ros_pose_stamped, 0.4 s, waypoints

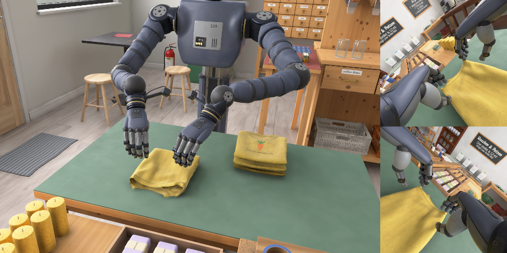R 675 -50 88, 13 15 -98, 91 38 18, 36, tips 15 21 124, 21 73 126, 4 73 125, -13 73 122, -28 75 109. L 674 82 89, 13 -15 -98, -91 38 -18, 35, tips 15 -22 125, 21 -72 125, 4 -72 125, -13 -73 122, -27 -75 110. Base. Camera 1461 321 583, -87 -25 -43, -29 96 3
right_pose: {position: {x: 0.6745, y: -0.0499, z: 0.0880}, orientation: {x: 0.546, y: 0.832, z: 0.098, w: 0.016}}
right_gripper: {position: 0.0365}
right_thumb: {thumb_x: 0.0149, thumb_y: 0.0213, thumb_z: 0.1241}
right_index: {index_x: 0.0208, index_y: 0.0727, index_z: 0.1256}
right_middle: {middle_x: 0.0037, middle_y: 0.0729, middle_z: 0.1253}
right_ring: {ring_x: -0.0128, ring_y: 0.0726, ring_z: 0.1220}
right_little: {little_x: -0.0279, little_y: 0.0746, little_z: 0.1093}
left_pose: {position: {x: 0.6740, y: 0.0820, z: 0.0891}, orientation: {x: -0.547, y: 0.831, z: -0.098, w: 0.015}}
left_gripper: {position: 0.0354}
left_thumb: {thumb_x: 0.0148, thumb_y: -0.0218, thumb_z: 0.1246}
left_index: {index_x: 0.0214, index_y: -0.0722, index_z: 0.1254}
left_middle: {middle_x: 0.0037, middle_y: -0.0722, middle_z: 0.1253}
left_ring: {ring_x: -0.0128, ring_y: -0.0732, ring_z: 0.1220}
left_little: {little_x: -0.0272, little_y: -0.0751, little_z: 0.1096}
base: {forward: 0.0000, left: 0.0000, turn_left: 0.000}

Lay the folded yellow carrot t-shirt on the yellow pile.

right_pose: {position: {x: 0.6017, y: -0.0510, z: 0.0780}, orientation: {x: 0.542, y: 0.827, z: 0.139, w: 0.043}}
right_gripper: {position: 0.0441}
right_thumb: {thumb_x: 0.0148, thumb_y: 0.0172, thumb_z: 0.1241}
right_index: {index_x: 0.0208, index_y: 0.0761, index_z: 0.1256}
right_middle: {middle_x: 0.0037, middle_y: 0.0763, middle_z: 0.1253}
right_ring: {ring_x: -0.0128, ring_y: 0.0771, ring_z: 0.1221}
right_little: {little_x: -0.0279, little_y: 0.0791, little_z: 0.1093}
left_pose: {position: {x: 0.6012, y: 0.0808, z: 0.0791}, orientation: {x: -0.546, y: 0.825, z: -0.140, w: 0.042}}
left_gripper: {position: 0.0439}
left_thumb: {thumb_x: 0.0147, thumb_y: -0.0169, thumb_z: 0.1245}
left_index: {index_x: 0.0214, index_y: -0.0766, index_z: 0.1254}
left_middle: {middle_x: 0.0037, middle_y: -0.0757, middle_z: 0.1253}
left_ring: {ring_x: -0.0128, ring_y: -0.0766, ring_z: 0.1220}
left_little: {little_x: -0.0273, little_y: -0.0786, little_z: 0.1096}
